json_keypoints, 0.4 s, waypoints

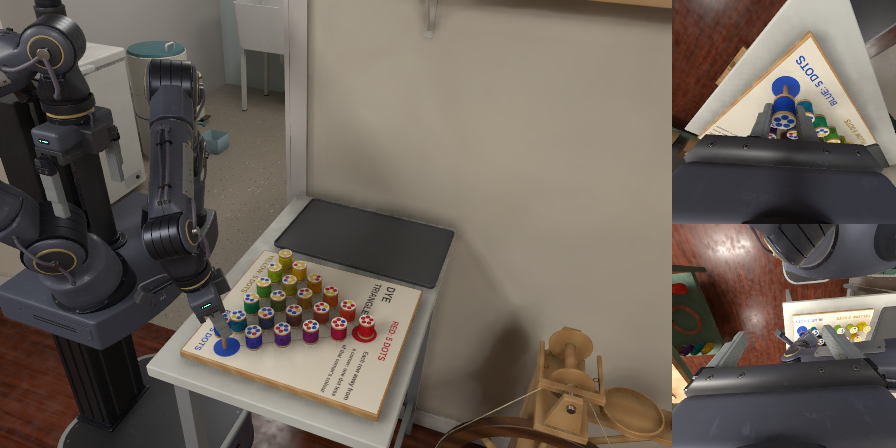R 220 -241 371, 0 0 -100, 0 100 0, 110. L 387 -172 87, 22 20 -95, -68 73 0, 32. Base. Camera 813 -786 791, -27 79 -55, 94 35 4
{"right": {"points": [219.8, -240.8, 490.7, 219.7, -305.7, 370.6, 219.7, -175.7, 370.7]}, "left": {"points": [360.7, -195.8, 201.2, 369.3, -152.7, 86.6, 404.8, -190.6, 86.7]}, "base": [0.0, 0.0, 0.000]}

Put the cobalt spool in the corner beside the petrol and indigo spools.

{"right": {"points": [219.7, -240.7, 490.7, 219.6, -305.7, 370.7, 219.6, -175.7, 370.7]}, "left": {"points": [361.2, -195.2, 177.1, 372.5, -154.9, 62.5, 402.6, -187.1, 62.6]}}
